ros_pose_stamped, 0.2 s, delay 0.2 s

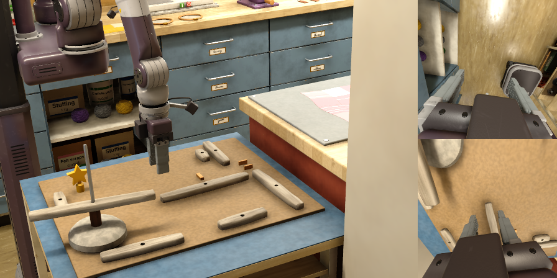R 131 -554 113, -1 0 -100, 0 100 0, 44. L 398 503 130, 0 0 -100, 0 -100 0, 94. Base. Camera -249 -1812 737, 35 85 -40, 92 -40 -5
right_pose: {position: {x: 0.1311, y: -0.5537, z: 0.1126}, orientation: {x: 0.002, y: -1.000, z: 0.002, w: 0.005}}
right_gripper: {position: 0.0442}
left_pose: {position: {x: 0.3980, y: 0.5026, z: 0.1297}, orientation: {x: 1.000, y: 0.000, z: -0.001, w: 0.000}}
left_gripper: {position: 0.0940}
base: {forward: 0.0000, left: 0.0000, turn_left: 0.000}

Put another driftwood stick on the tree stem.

right_pose: {position: {x: 0.2028, y: -0.5509, z: 0.0809}, orientation: {x: 0.025, y: -1.000, z: 0.004, w: -0.002}}
left_pose: {position: {x: 0.3985, y: 0.5026, z: 0.1294}, orientation: {x: 1.000, y: 0.000, z: -0.001, w: 0.000}}
base: {forward: -0.0001, left: 0.0000, turn_left: 0.000}
